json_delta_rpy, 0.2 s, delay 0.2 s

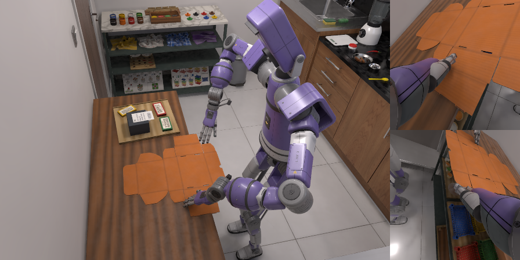R 217 -274 839, -10 -15 -98, 56 81 -18, 29, tips 56 104 74, 27 143 97, 5 153 102, -17 144 98. L 367 225 855, -25 7 -97, -78 58 24, 28, tips 56 -104 74, 27 -140 101, 4 -154 102, -17 -145 97. Base. Camera 619 964 2030, -18 -72 -67, -98 22 2

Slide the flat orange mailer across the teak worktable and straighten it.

{"right": {"position": {"x": -1.0, "y": 9.7, "z": 17.9}, "rotation": {"roll": 1.0, "pitch": -0.8, "yaw": -1.2}, "grip": 0.31, "ring": {"ring_x": -0.3, "ring_y": 0.7, "ring_z": -1.5}}, "left": {"position": {"x": 12.7, "y": 1.5, "z": 9.9}, "rotation": {"roll": 0.3, "pitch": -3.8, "yaw": -1.3}, "grip": 0.27, "index": {"index_x": -0.7, "index_y": 1.5, "index_z": 1.5}}}
